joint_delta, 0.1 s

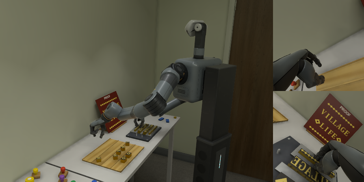R joints 37 22 -83 88 -1 -54 74, 486 87 840, 6 1 -100, 91 42 6, 7, tips 16 34 124, 24 58 125, 6 58 125, -14 43 56. L joints -44 63 5 118 14 -45 73, 366 530 934, 3 1 -100, -79 -61 -3, 16, tips 16 -24 123, 25 -68 125, 6 -44 75, -13 -40 66. Torso joints 789. Base. Camera -853 1256 1613, 73 -62 -27, -64 -77 2

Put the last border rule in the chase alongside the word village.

R500500500499499501500493t501508498i499496498m500496498r500500500 L500500500500500500500501t500500500i500500500m500500500r500500500 B500500500
